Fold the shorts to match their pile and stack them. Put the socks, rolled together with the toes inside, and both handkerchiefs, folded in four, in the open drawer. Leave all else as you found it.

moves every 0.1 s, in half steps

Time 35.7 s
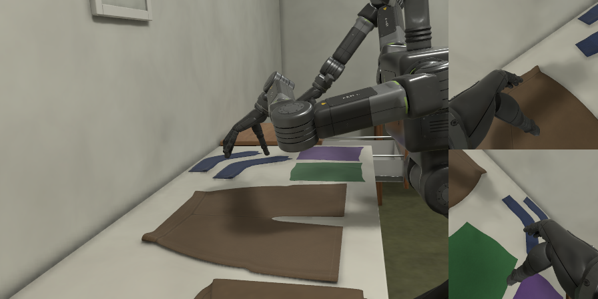C512 R570570657500600500401500515096t515488623i521606624m504606625r487607622l472604602e646464658 L512576579500600500599500485096t515512623i521394624m504394625r487393622l472396602e538544497

R502498498 L502498498
L500496482500498500500
L497492460500494500500
L492490438500490500500
L491488429500488500500
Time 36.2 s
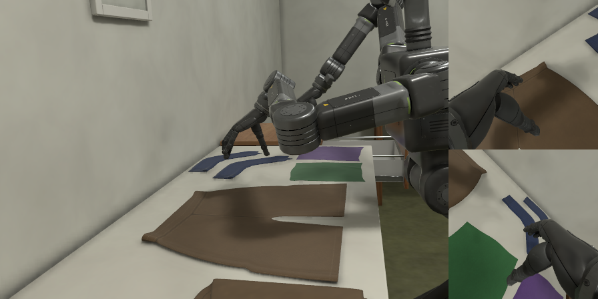C512 R570570657500600500401500515096t515488623i521606624m504606625r487607622l472604602e646464658 L511574570500600500599500490096t515512623i521394624m504394625r487393622l472396602e538544492

L490488423500488500500
L492486418500488500500e508494435
L491484410500486500500e511490428
L490484406500484500500e515490426
L488484403500484500500
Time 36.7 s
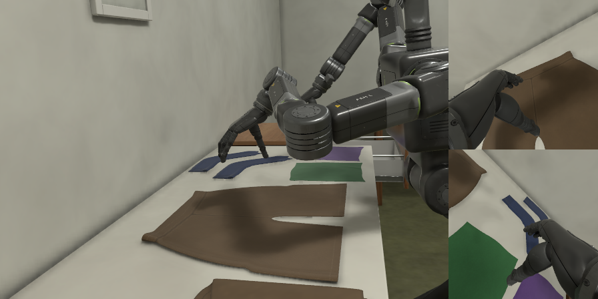C512 R570570657500600500401500515096t515488623i521606624m504606625r487607622l472604602e646464657 L509571548500600500600500503096t515512623i521394624m504394625r487393622l472396602e541543474

L488484399500484500500
L487484395500484498500
L489484395500484498500
R500498498 L489482395500482500500
L489482395498482500500e543482426
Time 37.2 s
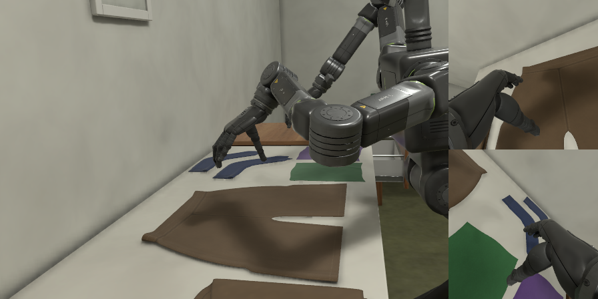C512 R570570656500600500401500515096t515488623i521606624m504606625r487607622l472604602e646464657 L506567523500600501599500516096t515512623i521394624m504394625r487393622l472396602e549541453

L487482395498484500500e548480430
L487482395500484500500e552482431
L488484401500484500500
L488486401500484500500
L488486407500484500500
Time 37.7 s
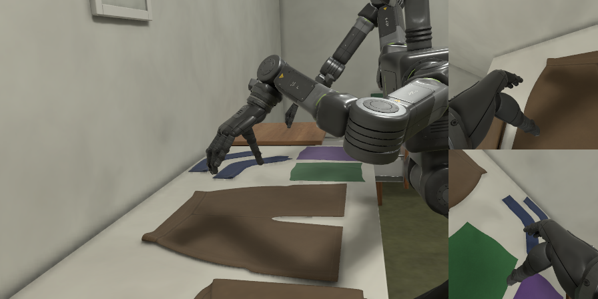C512 R570570656500600500401500515096t515488623i521606624m504606625r487607622l472604602e646464658 L502563494500600501595500532096t515512623i521394624m504394625r487393622l472396602e563537437

L491486412500484500500
L490486419498486500500
L491486425498488500500
L491488431500490500500
L492490436500490500500
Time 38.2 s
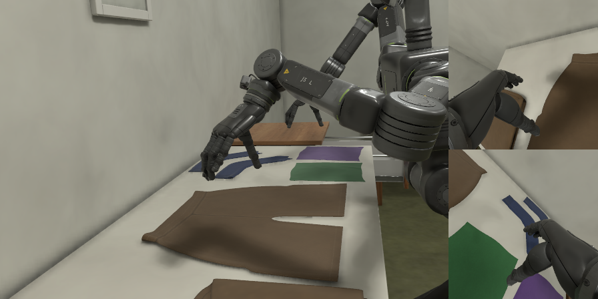C512 R570570656500600500401500515096t515488623i521606624m504606625r487607622l472604602e646464658 L500560473500600500590500543096t515512623i521394624m504394625r487393622l472396602e573534428

L495492456500492500500
L498496480
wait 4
L500498502
hold
hold
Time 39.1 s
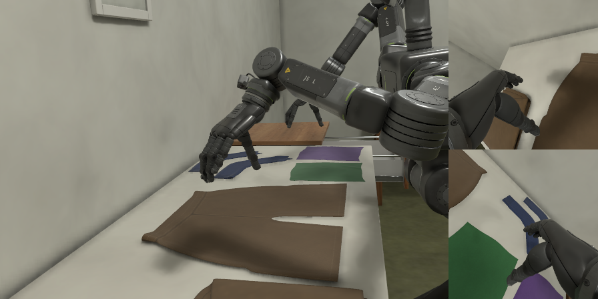C512 R570570656500600500401500515096t515488623i521606624m504606625r487607622l472604602e646464658 L500559469500600500589500545096t515512623i521394624m504394625r487393622l472396602e575534426

hold
B500503497
B499512490
B499525479
B499537469
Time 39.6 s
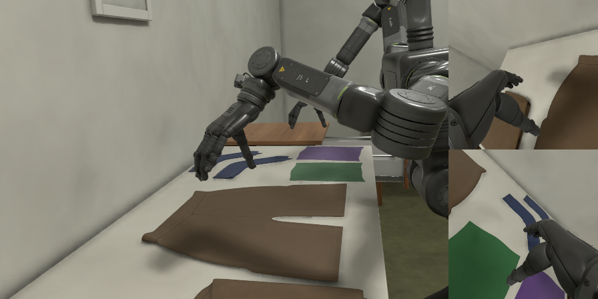C512 R573570655500600499402500518096t515488623i521606624m504606625r487607622l472604602e649464653 L497558470500600500591500542096t515512623i521394624m504394625r487393622l472396602e571534423

B499547460
L497502492 B499554454
B499559449
B499561447
B500561448
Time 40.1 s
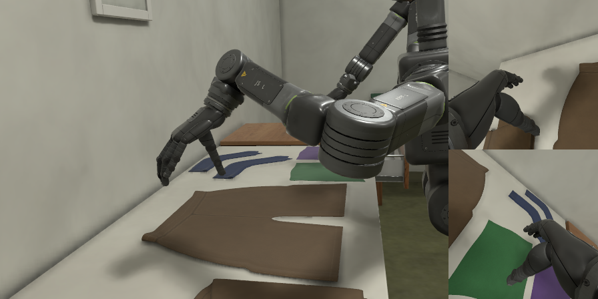C512 R588570632500600500407500536096t515488623i521606624m504606625r487607622l472604602e661464621 L478559465500600500597500525096t515512623i521394624m504394625r487393622l472396602e546534408

B500558450
B499553454
B499544462
B499535471
B499524480
